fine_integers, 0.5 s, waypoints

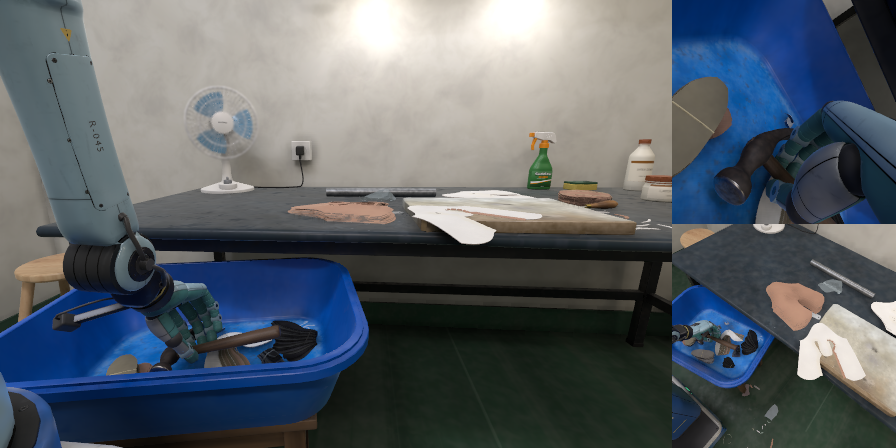R 643 24 505, 13 -31 -94, 92 40 0, 10, tips 22 46 146, 25 74 149, 5 73 148, -15 70 144, -33 72 130. Camera 155 -288 865, 97 9 -23, 9 -100 -1
64258,2378,50519,15577,23813,-2715,1005,2152,4603,14550,2535,7429,14936,497,7347,14828,-1511,6989,14427,-3261,7247,12994

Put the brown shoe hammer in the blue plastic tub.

64253,2378,47519,15545,23804,-2638,0,2080,7822,12941,2427,5017,14007,553,6499,14409,-1427,6656,14327,-3255,7276,12996
